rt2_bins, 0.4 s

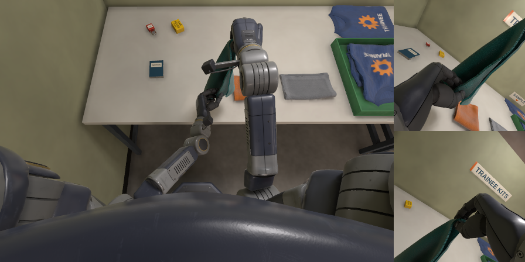R 548 -112 413, 58 0 -82, 82 1 58, 0, tips 16 44 123, 19 58 126, 4 57 125, -12 51 122, -27 53 109. L 494 -91 205, 61 -76 -23, -79 -61 -9, 0, tips 16 -43 122, 20 -58 126, 4 -55 125, -13 -52 122, -27 -53 109. Base. Head 0 69. Camera 89 -1 855, 36 0 -93, 0 -100 0

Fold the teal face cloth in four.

0 126 129 118 129 125 128 255 128 128 128 128 128 128 128 128 128 128 128 128 128 128 128 129 164 129 135 131 135 255 128 128 128 128 128 128 128 128 128 128 128 128 128 128 128 128 128 128 128 128
